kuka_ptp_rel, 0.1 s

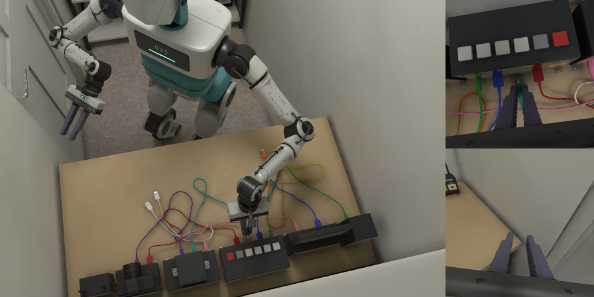R joints 29 44 -49 141 -1 -93 64, 488 -202 949, 86 -7 -50, -8 -100 0, 28. L joints 22 64 -13 100 52 -94 53, 471 511 869, 25 21 -95, 65 -76 0, 11. Torso joints 342. Base. Camera 766 485 2255, -35 -13 -93, -47 88 5

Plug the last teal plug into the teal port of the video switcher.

L: PTP_REL {A1 1.58, A2 -0.59, A3 -0.63, A4 -1.49, A5 0.23, A6 -0.78, A7 -0.97}
L: GRIP(0.0)
